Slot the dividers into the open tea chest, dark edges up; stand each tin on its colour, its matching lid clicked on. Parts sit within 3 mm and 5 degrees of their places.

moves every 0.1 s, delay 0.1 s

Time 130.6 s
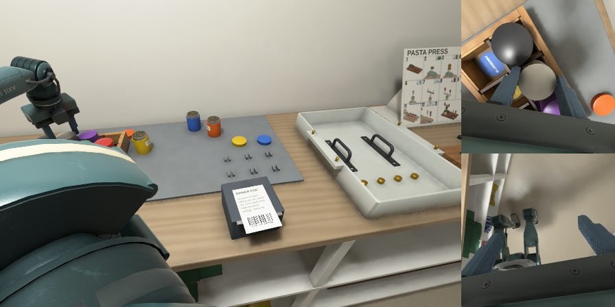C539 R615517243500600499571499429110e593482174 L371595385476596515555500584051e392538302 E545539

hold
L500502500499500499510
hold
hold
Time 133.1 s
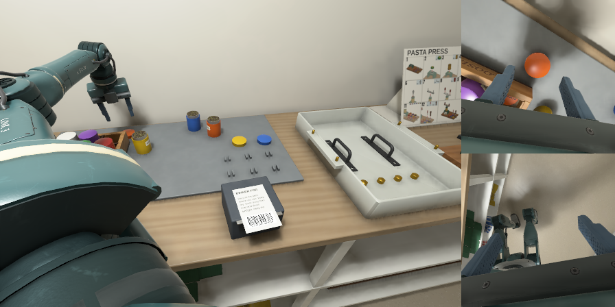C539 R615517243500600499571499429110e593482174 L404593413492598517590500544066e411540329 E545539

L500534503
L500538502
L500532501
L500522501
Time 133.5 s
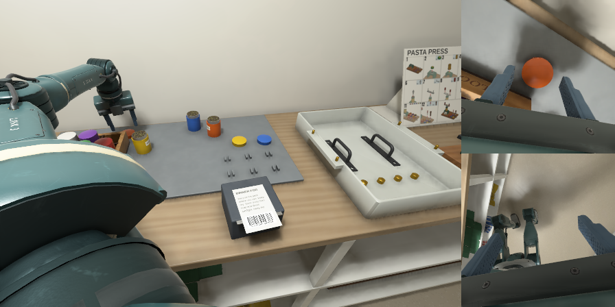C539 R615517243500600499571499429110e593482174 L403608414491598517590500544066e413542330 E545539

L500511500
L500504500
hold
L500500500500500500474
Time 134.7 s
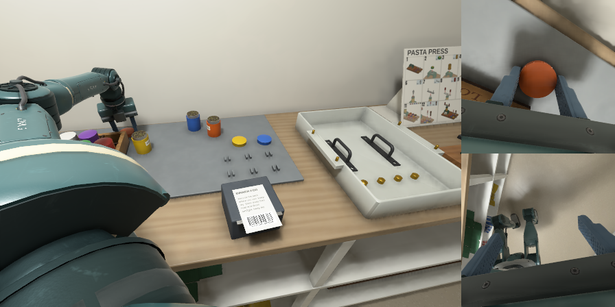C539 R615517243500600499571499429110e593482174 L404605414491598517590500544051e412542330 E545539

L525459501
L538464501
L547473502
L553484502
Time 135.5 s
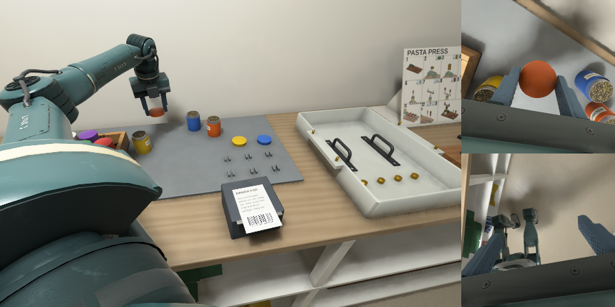C539 R615517243500600499571499430110e593482174 L442588416491598518589500545051e420542336 E545539

L556501502
L556500502
L556500502
L556501502
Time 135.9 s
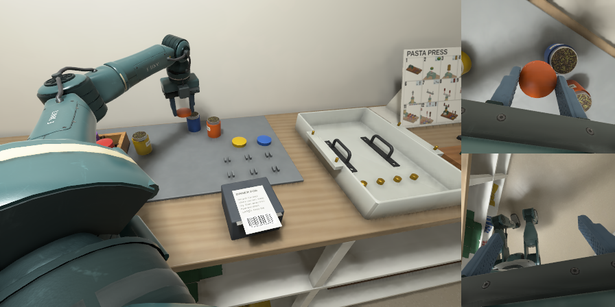C539 R615518243500600499571499429110e593482174 L465589416492598517590500544051e432543342 E545539

L554501502
L545502502
L532503501
L517503501
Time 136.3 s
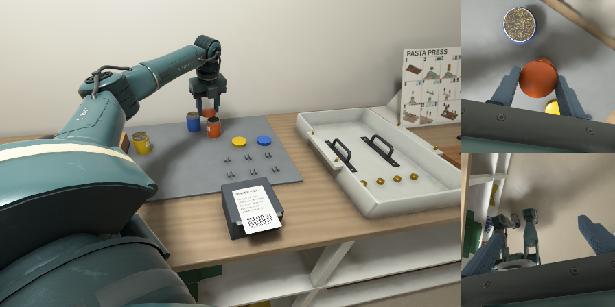C539 R615518243500600499571499429110e593482174 L484590417492598517590500544051e444544347 E545539

hold
hold
hold
hold
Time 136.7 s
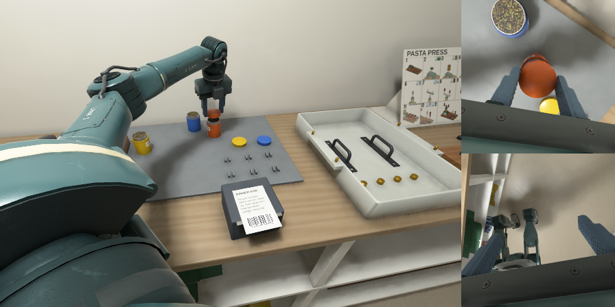C539 R615518243500600499571499429110e593482174 L485590417492598517590500544051e445544347 E545539

L499506499
L499512499499499501500
L499515500
L500513501
L500513500
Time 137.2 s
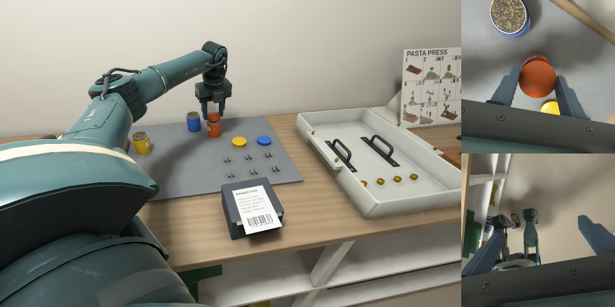C539 R615518243500600499571499429110e593482174 L485595417491598516589501545051e446545347 E545539

L500513500
L500514500
L500515500
L500516500
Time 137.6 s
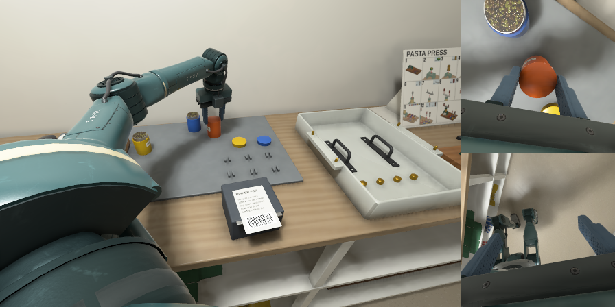C539 R615518243500600500571500429110e593482175 L485598418491598518589500545051e446547348 E545539

hold
hold
L499501500
L498487500
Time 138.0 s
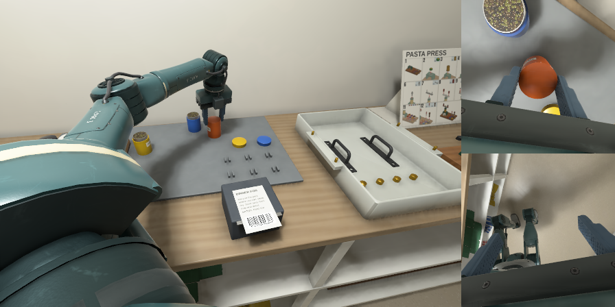C539 R615518243500600499571499429110e593482174 L485598417491598517589500545051e446546348 E545539

L492467498
L485452494
L473454490500496500500
L462466488500492500500
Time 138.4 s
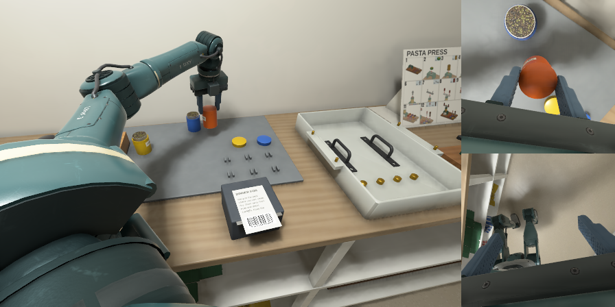C539 R615518243500600499571499430110e593482174 L477581414490598516588501548051e440542346 E545539

L453477486500490500500
L450485484500490500500
L449492484500490500500
L448497483500491500500
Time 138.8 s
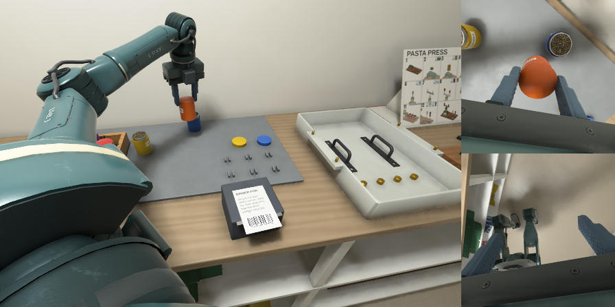C539 R615518243500600499571499429110e593482174 L459575409488598516581500559051e425540339 E545539

L448500483500491500500
L447500483500490500500
L447500484499490500500
L448500483499491500500e473502476
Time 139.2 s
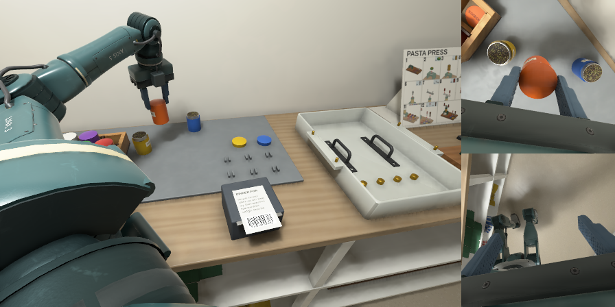C539 R615518243500600499571499429110e593482174 L434575401487598513571500570051e411539329 E545539

L448500483500492500500e475504475
L448500483500492500500e477504475
L448500484500492500500e479503477
L449501484500492500500
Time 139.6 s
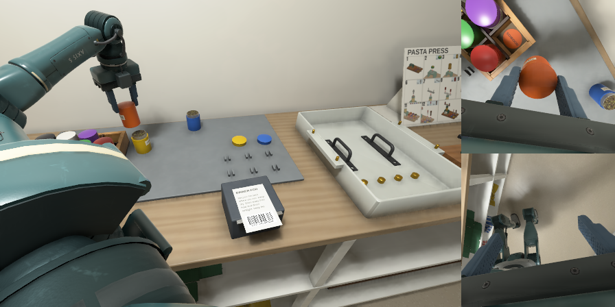C539 R615517243500600499571499430110e593482174 L412575394485598512562500578051e402540319 E545539

L458503487500492500500
L470504490500492500500
L485502495
hold
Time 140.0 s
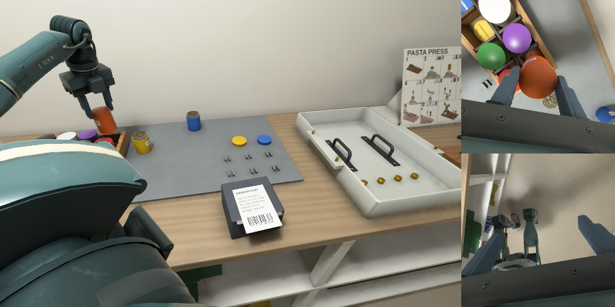C539 R615517243500600499571499429110e593482174 L402576390485598511556500583051e398540313 E545539

hold
hold
hold
L500512500
L500523500500500501500
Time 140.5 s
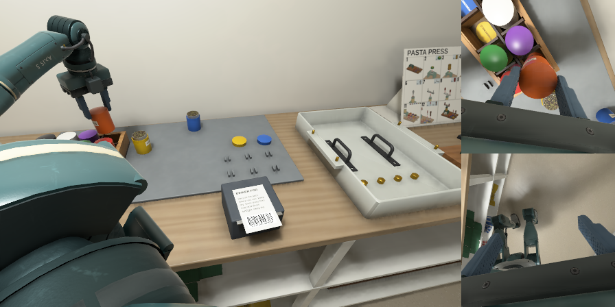C539 R615517243500600499571499429110e593482174 L402579390484598511556500583051e398540312 E545539

L500524501
L500519501
L500521500
L500525499e498503498
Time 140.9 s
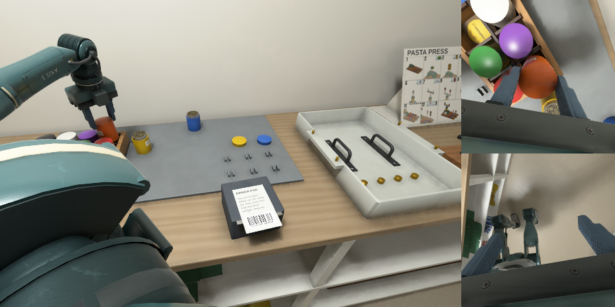C539 R615517243500600499571499429110e593482174 L402587391484598511556500583051e397540311 E545539

L500524500e498503499
L501520500e499502500
L501511500e499500500
Le500500500
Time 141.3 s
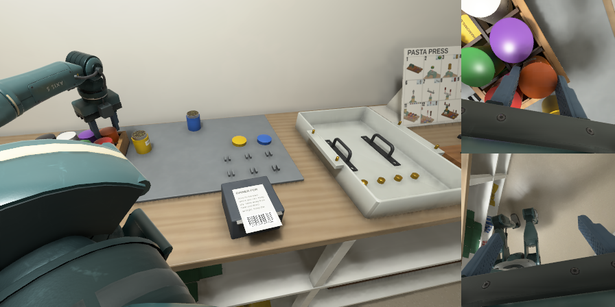C539 R615517243500600499571499430110e593482174 L402595390484598511556500583051e397541311 E545539

hold
hold
L500501500500499500510
hold
L500500500500500500500
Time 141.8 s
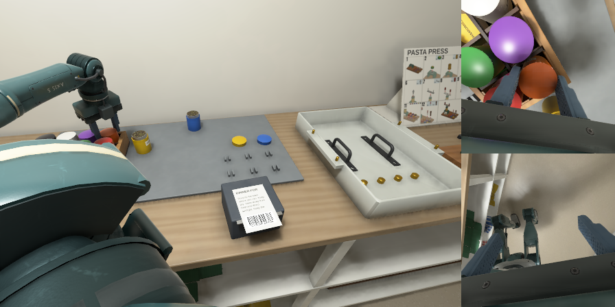C539 R615517243500600499571499429110e593482174 L402595390484598510555500583061e397541311 E545539

hold
L500493500500500500505
L500482500
L511479501500500499500
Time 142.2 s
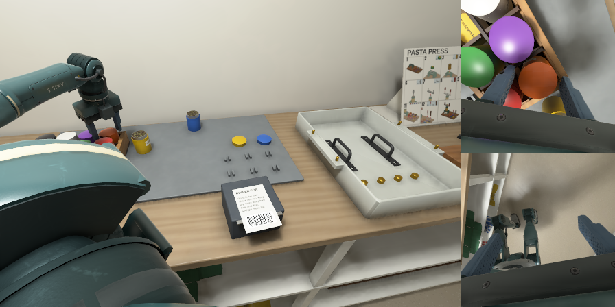C539 R615517243500600499571499429110e593482174 L402592390484598511555500583066e397541311 E545539

L531487503499500498500
L548496506498500498500
L554500507498500498500
L554500506498500498500
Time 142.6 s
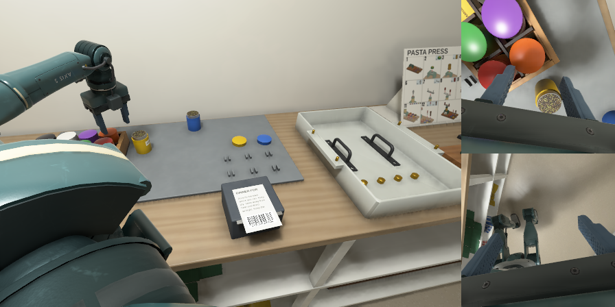C539 R615517243500600499571499429110e593482174 L416589392486599509555500583066e401540317 E545539

L554500506499500498500
L555500506498500497500
L555500506498500497500
L555500506498500497500
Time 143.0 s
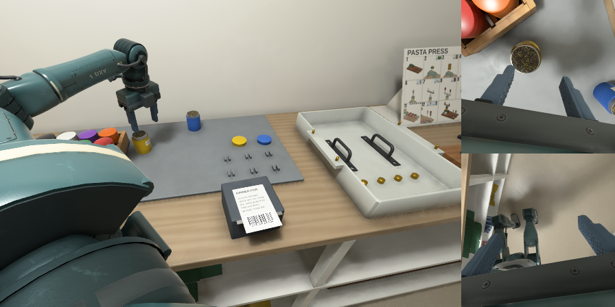C539 R615517243500600499571499429110e593482174 L441589395490599506555500583066e409540327 E545539

L555500506499500497500
L555500506499500497500e528499523
Re501499499 L554500506498500498500e531497522
L554500506498500498500e534498522
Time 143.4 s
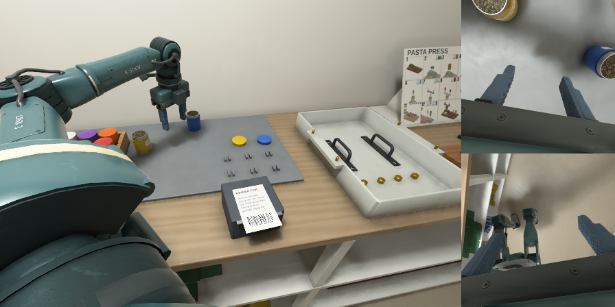C539 R615517243500600499571499430110e593482174 L461589397493600505555500583066e421541337 E545539

L554499506499500497500e536498520
L555500506499500497500
L554500506499501497500
L555501506499501498500
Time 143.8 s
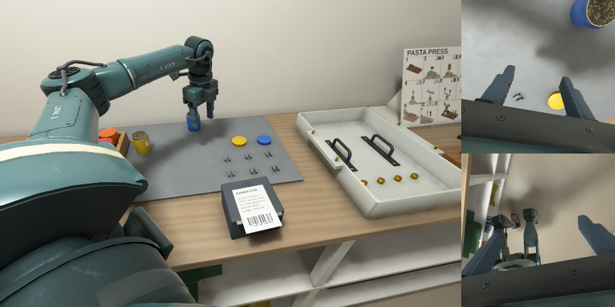C539 R615517243500600499571499429110e593482174 L487589400497600502555500583066e437540345 E545539

L554502506499500498500
L548504505499500498500
L536507504499500498500
L522507502499500498500
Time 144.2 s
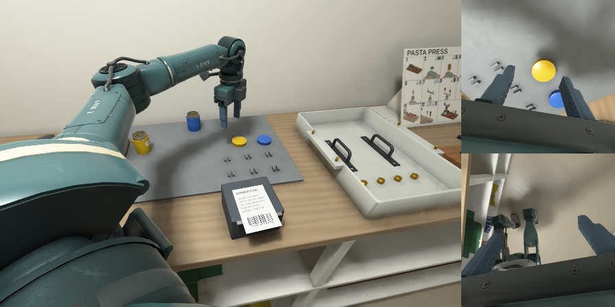C539 R615517243500600499571499429110e593482174 L505590402499600500555500583066e453540349 E545539

L509504501
hold
hold
hold
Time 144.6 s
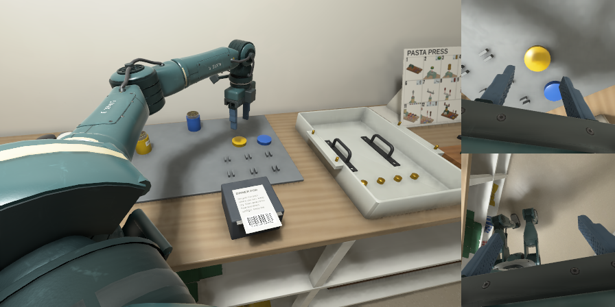C539 R615517243500600499571499429110e593482174 L509592402500600500555500583066e456541349 E545539

L500512500
L499525500501500500500
L499537499
L499539500
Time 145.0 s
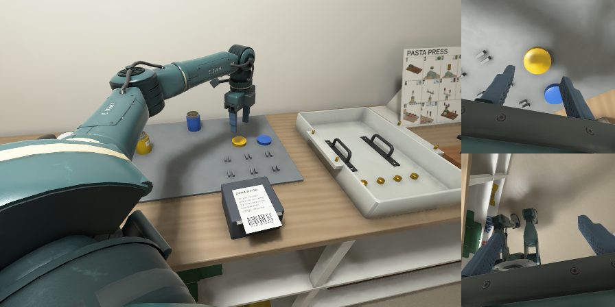C539 R615517243500600499571499429110e593482174 L508600402500600500556500583066e455544349 E545539

L499533500
L500523500
L500512500
hold
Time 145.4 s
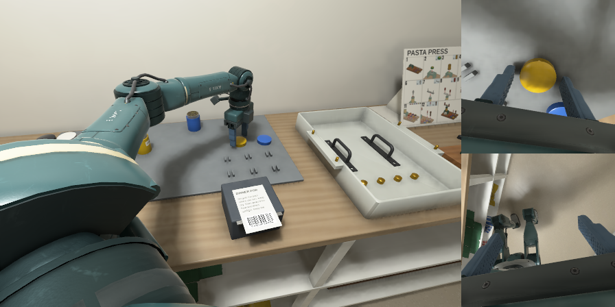C539 R615517243500600499571499429110e593482174 L508611402500600500555500583066e455548349 E545539

hold
L501499500500500500474
hold
L500500500
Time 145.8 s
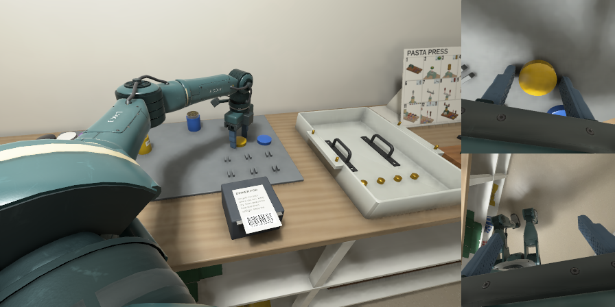C539 R615517243500600499571499429110e593482174 L508611402500600501555499583056e455548349 E545539

hold
hold
hold
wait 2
L499487500
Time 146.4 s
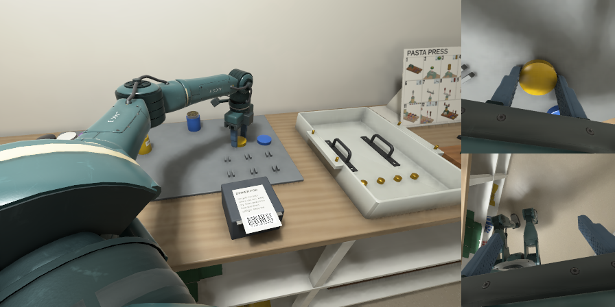C539 R615517243500600499571499429110e593482174 L508611402500600500555500583051e455548349 E545539

L496472499
L486459498
L474457496
L462463495
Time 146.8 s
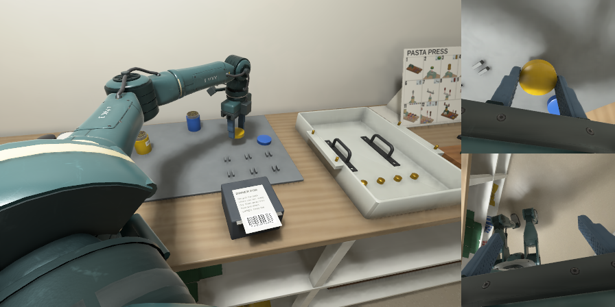C539 R615517243500600499571499429110e593482174 L503597401500600501555499583051e449543348 E545539

L453473494
L447484494
L444492493
L444497493
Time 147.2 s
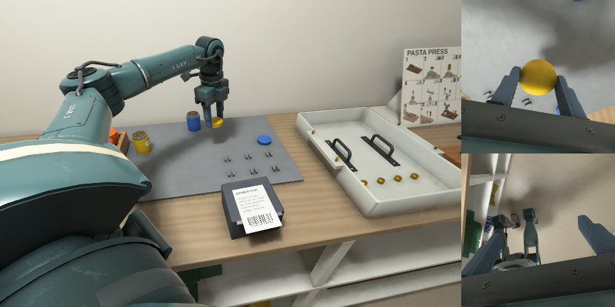C539 R615517243500600499571499429110e593482174 L482589399500600501555499583051e432541342 E545539

L444499493
L444500493
L444501493
L444501493
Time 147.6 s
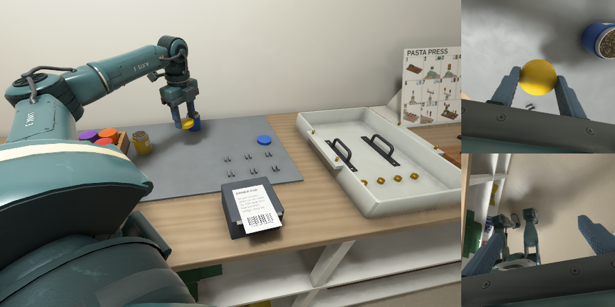C539 R615517243500600499571499429110e593482174 L458588396500600500555499583051e416541333 E545539

L444501493
L444500493
L446500493e478501478
L455500495e484502483
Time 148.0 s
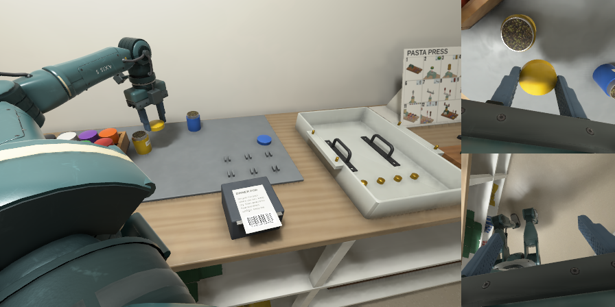C539 R615517243500600499571499429110e593482174 L435588393500600500555500583051e406540324 E545539

L467501496e489502488
L482500498e494500494
Le498500498
hold
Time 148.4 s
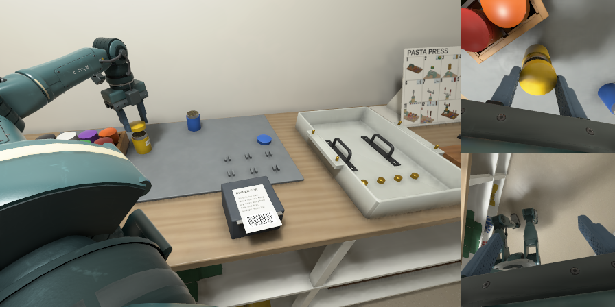C539 R615517243500600499571499430110e593482174 L426588392500600500555500583051e403540320 E545539

hold
L501507499
L500513499
L500515499
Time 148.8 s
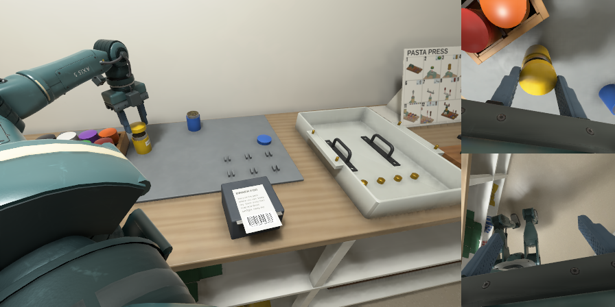C539 R615517243500600499571499429110e593482174 L426592391500600500555500583051e403540320 E545539

L500513500
L500513500
L500513500
L500513500
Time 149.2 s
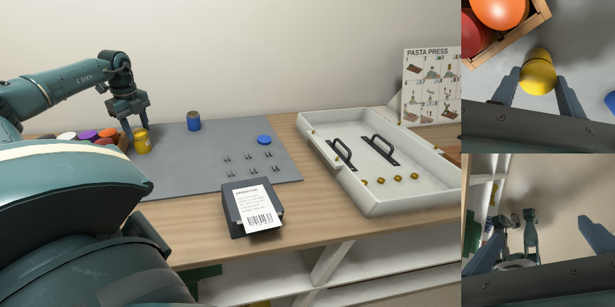C539 R615517243500600499571499429110e593482174 L426596391500600500555500583051e403540320 E545539

L500513500
L500514500
hold
hold
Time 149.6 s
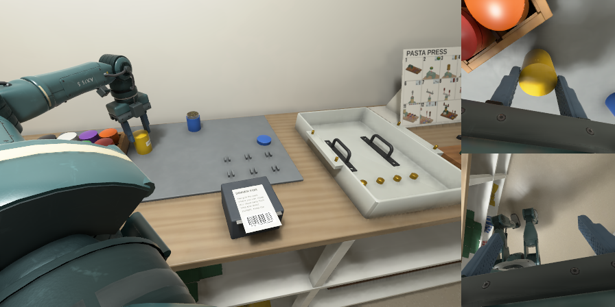C539 R615517243500600500571500429110e593482175 L426597392500600500555500583051e403540320 E545539

hold
L499499500
L498486500
L495467498
L491453495
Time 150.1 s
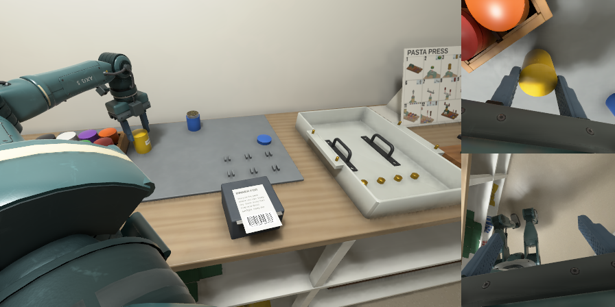C539 R615517243500600499571499429110e593482174 L426594391500600500555500583051e403540319 E545539

L482453492e495501495
L473459489e494503492
L464469485e491503488
L459479482e488500484
